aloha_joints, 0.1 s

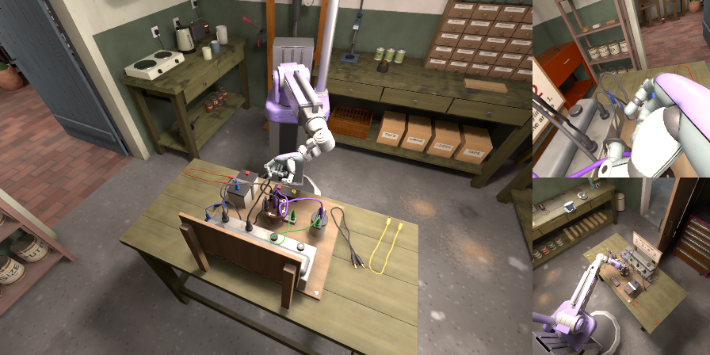R joints -16 90 52 -62 -81 154, 683 -14 1099, 77 -29 -57, -37 -93 -1, 20, tips 17 21 105, 17 75 105, 7 37 87, -9 31 78, -19 32 70. Torso joints 706. Base. Camera 1298 40 1762, -69 -10 -72, -12 99 -2
[-0.283, 1.565, 0.052, -1.084, -1.409, 2.684, 0.22, 0.017, 0.021, 0.105, 0.017, 0.075, 0.105, 0.007, 0.037, 0.087, -0.009, 0.031, 0.078, -0.019, 0.032, 0.070, 0.706, 0.000, 0.000, 0.000]

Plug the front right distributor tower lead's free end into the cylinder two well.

[-0.278, 1.566, 0.051, -1.082, -1.405, 2.682, 0.21, 0.017, 0.020, 0.105, 0.016, 0.076, 0.105, 0.007, 0.036, 0.087, -0.009, 0.031, 0.077, -0.018, 0.032, 0.070, 0.706, 0.000, -0.024, 0.000]
